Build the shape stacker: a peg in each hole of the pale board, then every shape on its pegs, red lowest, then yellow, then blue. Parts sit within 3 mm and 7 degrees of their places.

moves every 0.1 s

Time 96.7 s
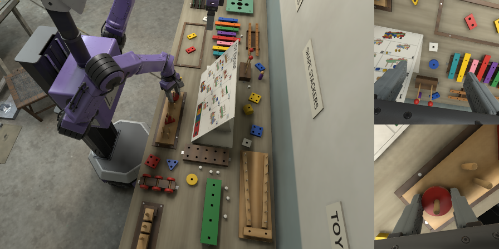C560 R484729420515598488438500422057e435629369 L526662478500600500514500599094e444622488

R500500500
hold
hold
hold
R500483498
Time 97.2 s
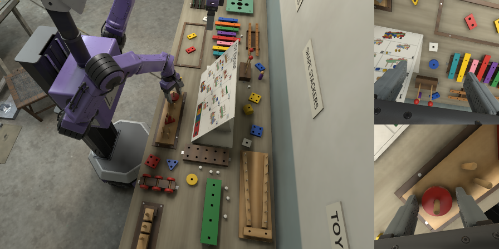C560 R484729420515598488437500422063e435629370 L526662478500600500514500599094e444622488

R501465494500501501500
R504450483501504501500
R506449470501507501500
R509458455502510502500
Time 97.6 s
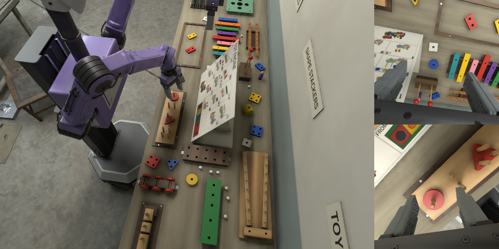C560 R485712413514598488433500426063e431624362 L526662478500600500514500599094e444622488

R511471443502512503500
R512486435502513503500
R512497432502514503500
R510506431502513503500
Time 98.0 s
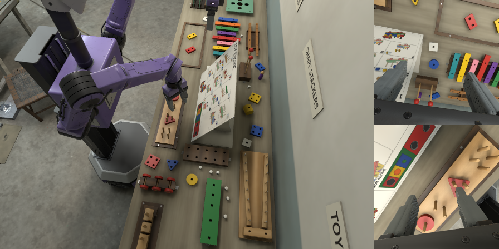C560 R489706393509599490423500436063e426621346 L526662478500600500514500599094e444622488

R509512431503513503500
R508516431503512502500
R509518432503511502500
R510517432502510502500
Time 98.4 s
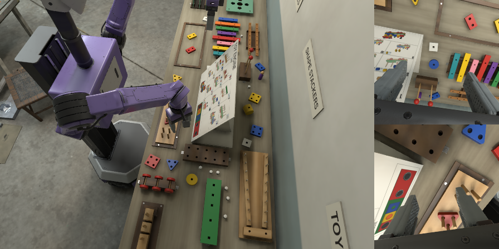C560 R493712364504600494413500450063e424624331 L526662478500600500514500599094e443622488

R512515433502510502500
R514511432502510502500e498517467
R516508432502510501500
R517507432502510501500
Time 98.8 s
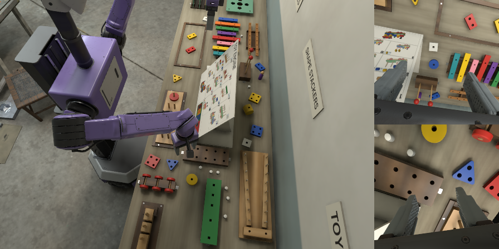C560 R498716339501600497408500462063e423630318 L526662478500600500514500599094e443622488

R517509434502509501500
R516514440502508501500
R514521449501507501500
R510525466500505500500
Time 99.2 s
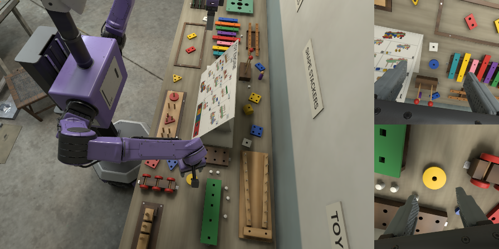C560 R504722318499600500404499471063e425637311 L526662478500600500514500599094e443622488

R506524482
R502516494
hold
hold
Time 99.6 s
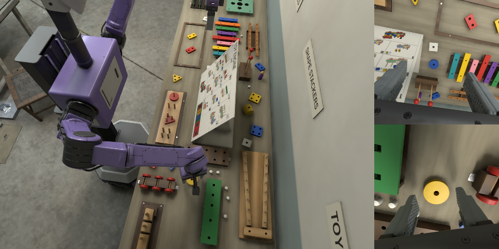C560 R505727315500600500404499473063e428640309 L526662478500600500514500599094e444622488

hold
hold
R500505501
R500510501
R500516501
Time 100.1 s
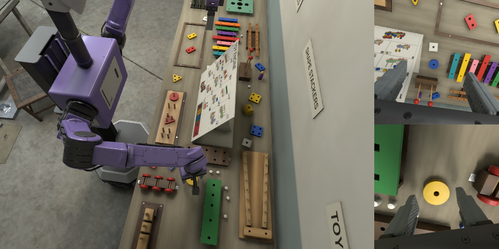C560 R505728316500600500404500473063e428641309 L526662478500600500514500599094e444622488

R500517500
R500516500
R499512500
hold
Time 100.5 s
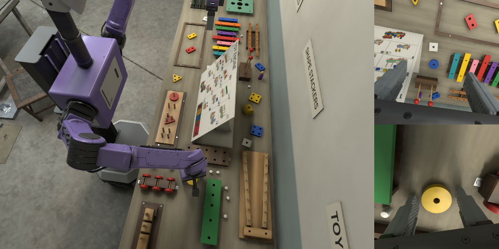C560 R505734316500600500404500473063e430642309 L526662478500600500514500599094e444622488

hold
R500500501501500500500
hold
hold
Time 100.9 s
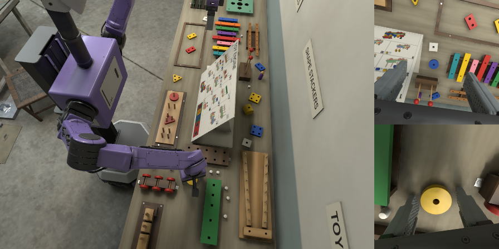C560 R505735316500600500404500473063e430643309 L526662478500600500514500599094e444622488

R500500500500500500475
hold
hold
hold
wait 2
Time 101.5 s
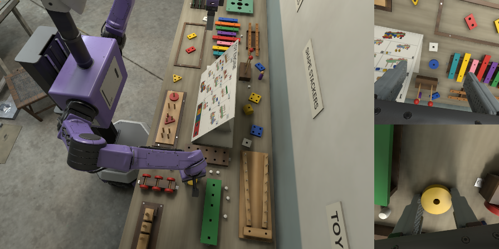C560 R505735316500600500404500473046e430643309 L526662478500600500514500599094e444622488

R499486507500501500500
R497472517e491487505
R493463535500502500500e489480512
R489464550500503500500
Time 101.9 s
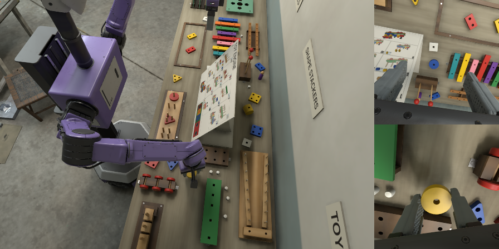C560 R503725324500600500403500475046e427639311 L526662478500600500514500599094e444622488

R486470561500504500500
R486474566500504501500
R485479568501504501500
R485482569501504501500
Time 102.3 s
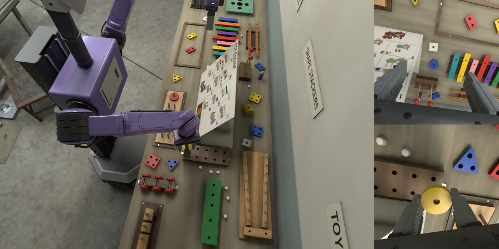C560 R498716348500600500402500480046e425629322 L526662478500600500514500599094e444622488

R484486569501504500500
R484488570501503500500
R484491571501503500500
R484492571501503501500
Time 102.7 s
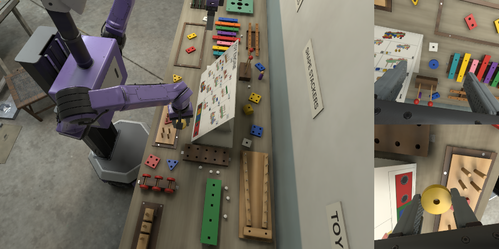C560 R492712374500600500401500484046e425623335 L526662478500600500514500599094e444622488

R485494572501503501500
R486495572501502500500
R487497572501502500500
R487499571501502500500
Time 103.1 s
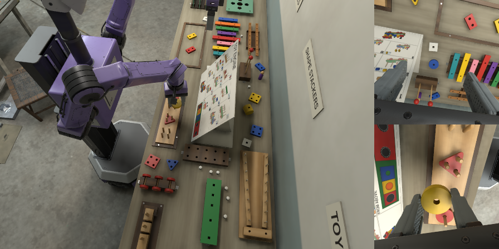C560 R487710400500600500401500487046e426621351 L526662478500600500514500599094e444622488

R489504567501502500500
R491509559501502500500
R494515541
R496518523
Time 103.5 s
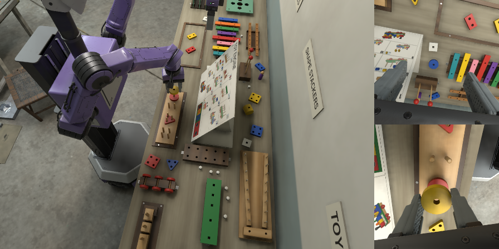C560 R484714419499600500401499489046e429624365 L526662478500600500514500599094e444622488

R499514509
hold
R500501501
hold
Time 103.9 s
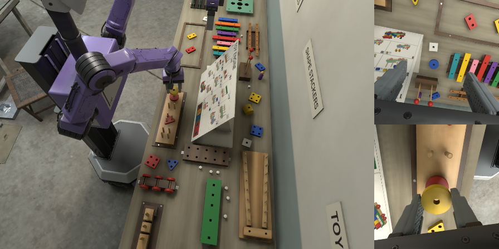C560 R483716421499600501401500489046e430625367 L526662478500600500514500599094e444622488

hold
hold
R500502499
R500504499
R500506499e504502497
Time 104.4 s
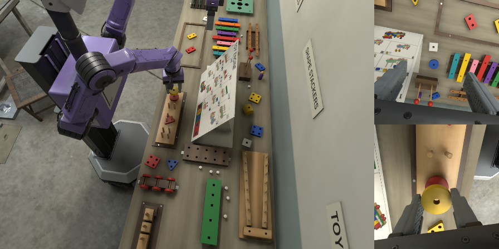C560 R483717421499600501401499489046e430625367 L526662478500600500514500599094e444622488

R500506500e505502496
R500506500e505503496
R500506500e505502497
R499506500e505503497
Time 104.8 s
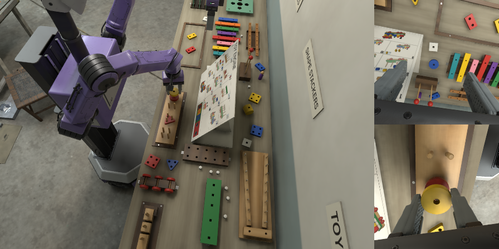C560 R483719421499600501401500489046e432626366 L526662478500600500514500599094e444622488

R499506500
R500507500
R500507500
R500507500
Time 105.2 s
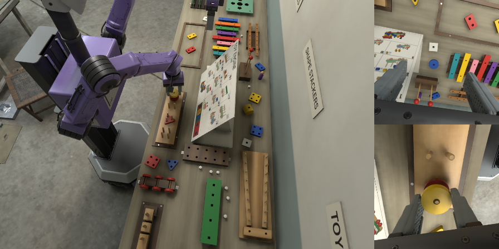C560 R483722421499600501401499489046e434627366 L526662478500600500514500599094e444622488

R500507500
R500507500
R500506500
R500506500
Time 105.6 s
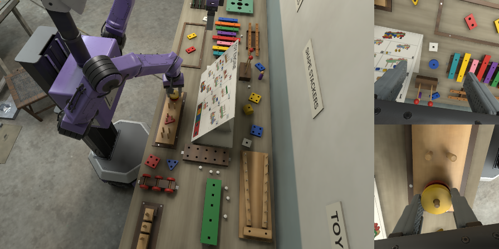C560 R483724421499600501401499489046e435628366 L526662478500600500514500599094e444622488

R500506500
R499506500
hold
hold
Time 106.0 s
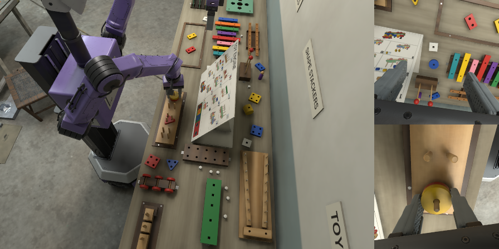C560 R483727421499600501401499489046e435628367 L526662478500600500514500599094e444622488

R500500500
hold
hold
R500500500500500500510
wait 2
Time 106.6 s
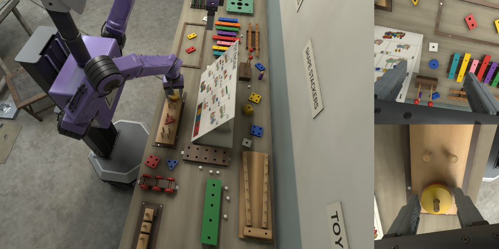C560 R483727421499600501401500489056e435628367 L526662478500600500514500599094e444622488

hold
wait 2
R501481497501502500500 L495515497500501502467
R503463491500505500500 L490531494501503504500
R507453475500509500500 L482550489501505506500
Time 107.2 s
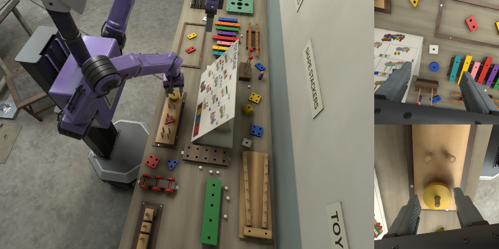C560 R484721420500600501400500492056e433626365 L524668477498600500515501599065e443622488

R511458458500513500500 L476559485501505506500
R515470441500517500500 L469564481501506505500
R518482431500519500500 L463562478501507505500
R518492426499519500500 L455555475501507504500e485494503
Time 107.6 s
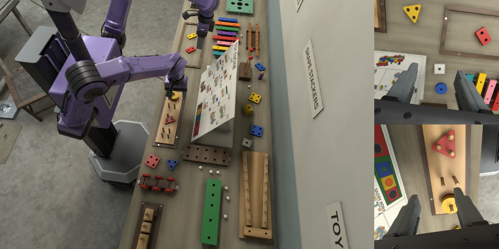C560 R489708401500600502401500511056e427621353 L514690471491600502523500597061e439620489

R518497425499519500500 L449549473501508504500
R517498425499519501500 L445544471501509504500
R516497425500520500500e494502468 L445542470502510505500
R515495424499520500500e493503470 L452545473502509505500
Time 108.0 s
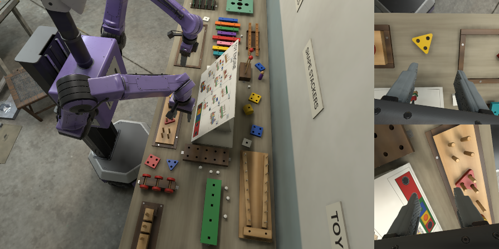C560 R494707377500600501405499532056e424621341 L497706462487599505532500595061e433617488

R513493423499520500500 L462548479501508504500
R512491424499520500500 L477544488500505503500
R511490425499521500500 L489534495500503502500
R510490426499523500500 L496520499
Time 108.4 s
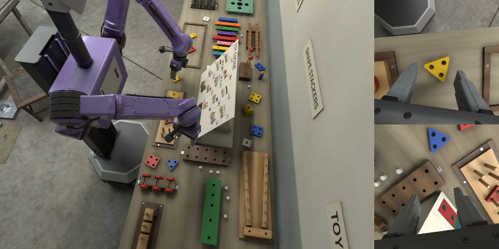C560 R500704345500600502419499558056e421623331 L484724455483598508541500591061e437618484

R509491428499526501500
R507493440499530501500
R506495456499533500500
R504497475498530500500
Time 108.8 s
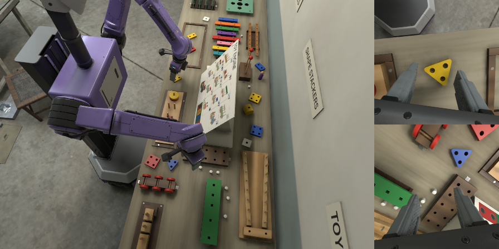C560 R502701324500600502440499580056e422624328 L483726454483598508541500591061e438619484

R502499488498524500500
R501500496499514500500
hold
hold
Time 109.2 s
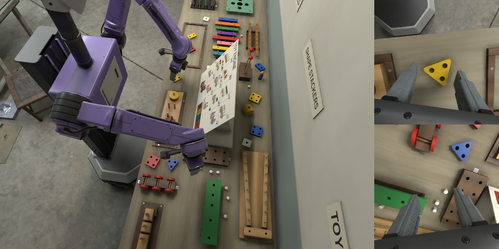C560 R503700320500600500465500594056e423624330 L484726455483598508541500591061e438619484

R500500500500500500500
hold
L500501500
L500505500
L500510500
